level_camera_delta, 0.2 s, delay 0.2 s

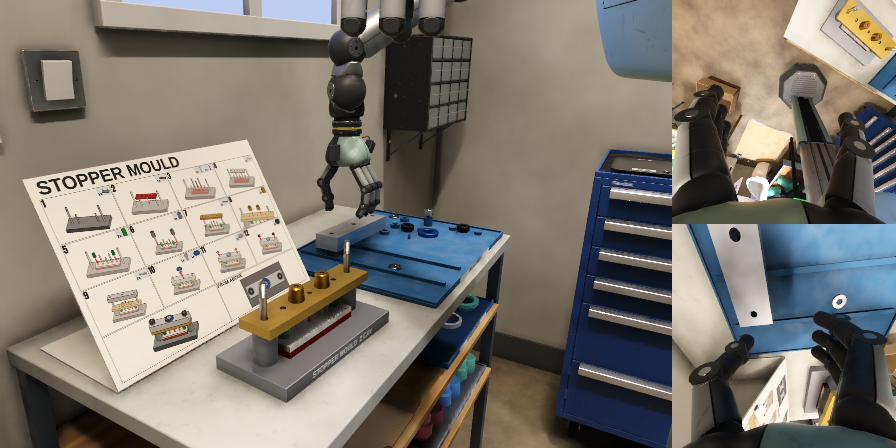R 26 295 1030, 2 100 -6, 85 -5 -53, 68, tips 0 -45 145, 23 41 147, 0 41 147, -23 41 147. L 44 -28 398, 0 100 0, 15 0 99, 126, tips 0 76 145, 23 -74 147, 0 -74 147, -23 -74 147. Base. Camera 418, 0 31 95, 100 -1 0

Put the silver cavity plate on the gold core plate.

R514524593499499501497t500502500i500499500m500499500r500499500 L500500500 B500500500
